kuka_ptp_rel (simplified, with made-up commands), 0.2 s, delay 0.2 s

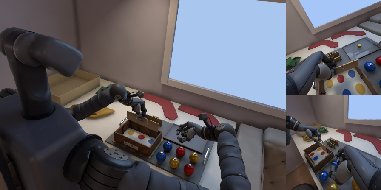R joints 57 60 -56 91 122 -63 -4, 516 -209 925, -40 58 -71, 82 57 1, 4, tips 18 33 106, 18 61 108, 6 43 75, -10 40 66, -21 39 60. L joints 47 14 -44 112 22 -98 67, 542 0 919, 5 -33 -94, -99 -12 -1, 0, tips 14 -41 125, 24 -53 126, 6 -54 125, -10 -41 56, -22 -42 51. Torso joints 623. Base. Camera -157 -460 1522, 73 49 -49, 58 -81 6

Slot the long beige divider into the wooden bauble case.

R: PTP_REL {A1 0.00, A2 0.04, A3 0.00, A4 0.10, A5 -0.02, A6 0.04, A7 0.05}
R: GRIP(4.3)
L: PTP_REL {A1 -0.21, A2 0.03, A3 -0.16, A4 0.46, A5 -0.30, A6 -0.16, A7 0.23}
